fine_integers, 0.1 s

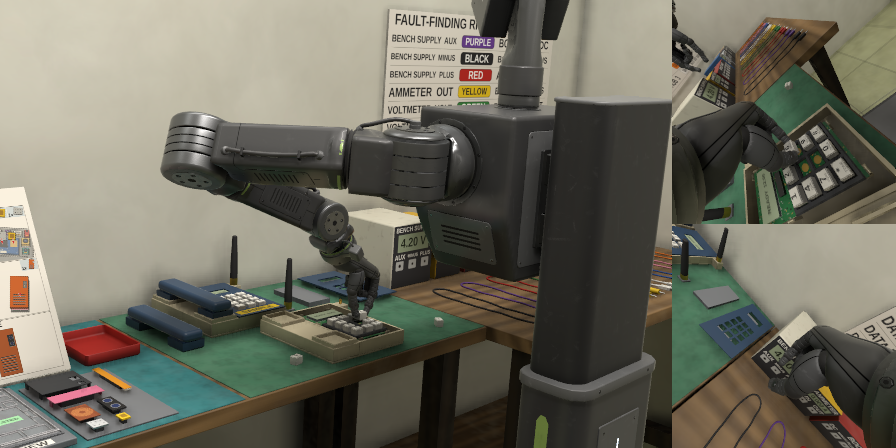R 426 -282 167, 1 0 -100, 99 17 1, 12, tips 13 22 105, 13 57 106, 6 36 62, -8 34 56, -18 33 50. L 331 20 49, 0 1 -100, -2 100 1, 5, tips 13 -26 105, 13 -52 106, 5 -37 56, -8 -34 50, -18 -34 46. Base. Camera -717 1120 526, 70 -68 -21, -69 -72 5
42602,-28203,16657,20202,24040,102,1157,1272,2221,10463,1301,5652,10567,560,3623,6246,-797,3410,5578,-1821,3311,4993,33102,2041,4913,272,-31381,-152,528,1256,-2641,10472,1281,-5164,10596,515,-3693,5597,-842,-3437,4988,-1816,-3361,4565,0,0,0

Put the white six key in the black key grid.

42617,-28222,16639,20202,24039,94,1133,1281,2202,10466,1291,5577,10572,558,3629,6261,-797,3417,5580,-1811,3319,4993,33083,2047,4538,256,-31403,-125,0,1274,-3453,10291,1381,-4461,10395,507,-3680,5650,-851,-3405,5020,-1783,-3366,4576,10,-9,-1
